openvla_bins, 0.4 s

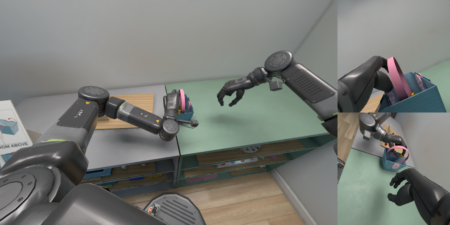R 278 -44 540, 2 68 73, -94 -24 25, 22, tips 15 28 125, 24 65 125, 6 65 125, -10 40 66, -21 39 60. L 47 -74 609, 21 -22 95, 9 98 20, 15, tips 15 -33 124, 24 -63 125, 6 -63 125, -10 -43 56, -22 -42 51. Base. Head 22 44. Camera 509, -2 -69 -73

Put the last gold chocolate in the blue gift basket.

127 128 128 128 128 128 58 128 128 128 128 128 128 128 128 128 128 128 128 128 128 128 138 139 150 106 110 191 1 128 128 128 128 128 128 128 128 128 128 128 128 128 128 128 128 128 128 128 128
